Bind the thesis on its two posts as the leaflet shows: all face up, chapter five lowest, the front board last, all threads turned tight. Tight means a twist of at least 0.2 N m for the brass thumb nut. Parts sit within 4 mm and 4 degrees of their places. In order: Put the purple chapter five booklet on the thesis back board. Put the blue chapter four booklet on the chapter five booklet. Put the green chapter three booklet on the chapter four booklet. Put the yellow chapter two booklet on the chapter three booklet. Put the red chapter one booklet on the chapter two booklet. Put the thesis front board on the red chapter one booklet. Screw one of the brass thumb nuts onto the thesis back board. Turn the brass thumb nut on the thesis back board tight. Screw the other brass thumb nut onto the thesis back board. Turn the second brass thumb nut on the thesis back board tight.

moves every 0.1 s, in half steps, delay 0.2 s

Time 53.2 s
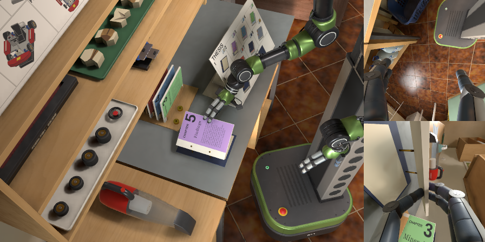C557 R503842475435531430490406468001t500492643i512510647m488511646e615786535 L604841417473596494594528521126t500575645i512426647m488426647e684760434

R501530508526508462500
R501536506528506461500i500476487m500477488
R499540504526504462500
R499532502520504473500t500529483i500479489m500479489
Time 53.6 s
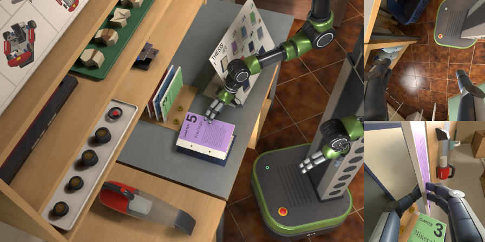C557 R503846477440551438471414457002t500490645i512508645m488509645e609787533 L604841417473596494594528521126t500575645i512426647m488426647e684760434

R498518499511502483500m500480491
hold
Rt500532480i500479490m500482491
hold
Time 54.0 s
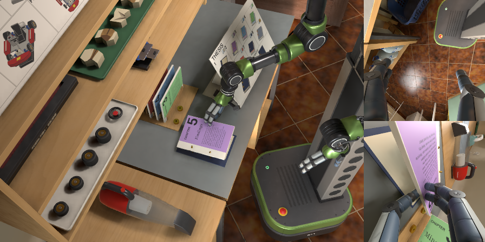C557 R503851477447564444459423450003t500487646i512508644m488507644e604788531 L604841417473596494594528521126t500575645i512426647m488426647e684760434

hold
R500516500
R500530500
R500540500i500480491m500483492
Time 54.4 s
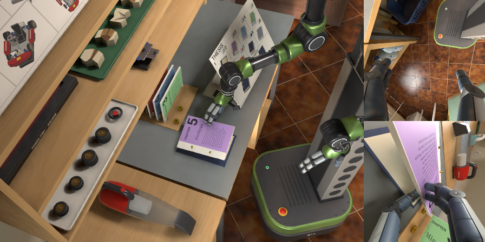C557 R503851477447564445459423450003t500487646i512508644m488507644e604788531 L604841417473596494594528521126t500575645i512426647m488426647e683760434

R500542500503500497500
R500542500
R500540500
R500530500
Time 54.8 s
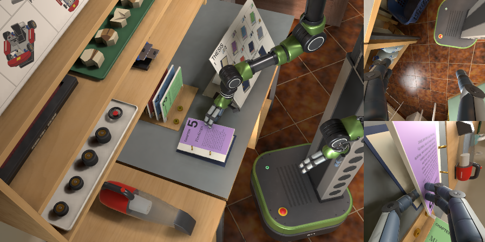C557 R503857477447564444459424451003t500487646i512508644m488507644e602788531 L604841417473596494594528521126t500575645i512426647m488426647e684760434

Rt500533479i500481492
hold
hold
hold
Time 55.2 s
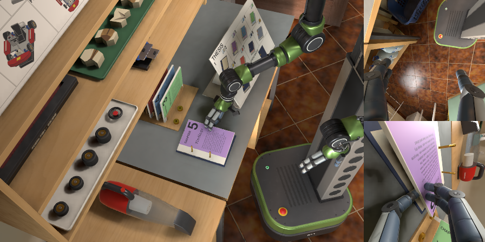C557 R503861477447564444459423451004t500487647i512508645m488508644e602788531 L604841417473596494594528521126t500575645i512426647m488426647e684760434

R500506500502500494500t500519491i500491496m500491497
R500508503t500499500i500499500m500499500
R504506511t500499500i500501500m500501500
R509500520502500494500t500498499i500503500m500503500
R513494531t500499499i500504500m500504500
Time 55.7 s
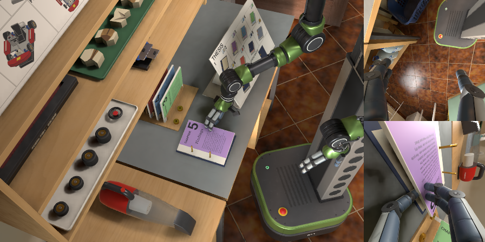C557 R503862477447564444459424450007t500484647i512508644m488508644e602788531 L604841417473596494594528521126t500575645i512426647m488426647e684760434

R515490536
R513478529i500501500m500501500
R506466515502498501500t500499500i500501501m500500501
R482454500511482506500t500500499i500502501m500501501
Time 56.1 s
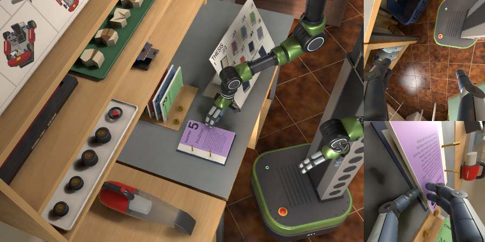C557 R505862482449566445457425450012t500482647i512511645m488512644e605787531 L604841417473596494594528521126t500575645i512426647m488426647e683760434

R456444490518466513500t500501499i500503501m500502502
R437440492524452518500i500503501m500503501
R432440498527446520500m500502501
R431440511526442522500t500501500m500502501
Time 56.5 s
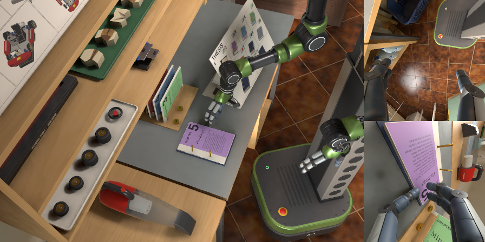C557 R502854483453567443467426441013t500483646i512513646m488513645e602788530 L604841417473596494594528521126t500575645i512426647m488426647e684760434

R437440520525442523500
R440442531522442524500
R444442536522442524500
R444440542522442524500
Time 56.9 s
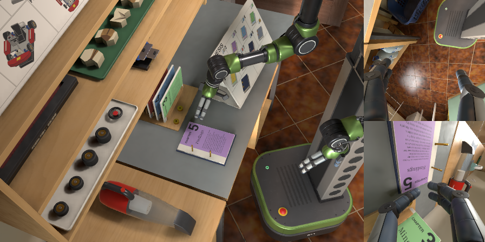C557 R491844484464570439499434425014t500484646i512515646m488515646e593788528 L604841417473596494594528521126t500575645i512426647m488426647e684760434

R448438547524442525500
R452440554522444526500
R457442561522444526500
R464446569521444528500
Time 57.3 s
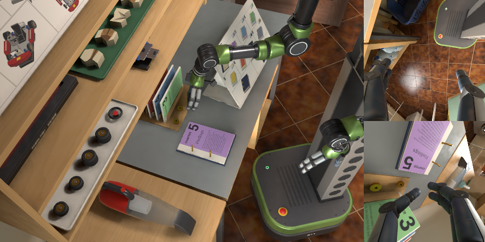C557 R482834491475574437534446423014t500484646i512515646m488515647e586787527 L604841417473596494594528521126t500575645i512426647m488426647e684760434

R467450577521444528500
R470462587523444529500
R469474594525444526500
R461490600531446523500
